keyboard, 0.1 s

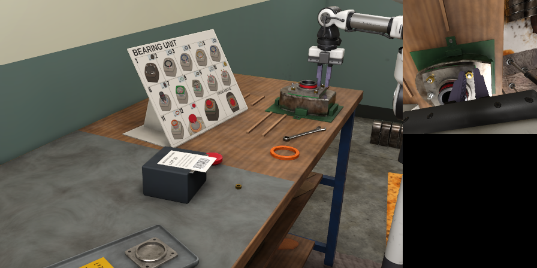R 422 418 1497, 0 100 0, 91 0 -41, 16. Base. Camera 1360, 0 38 93, 100 0 0

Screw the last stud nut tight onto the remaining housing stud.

> r4
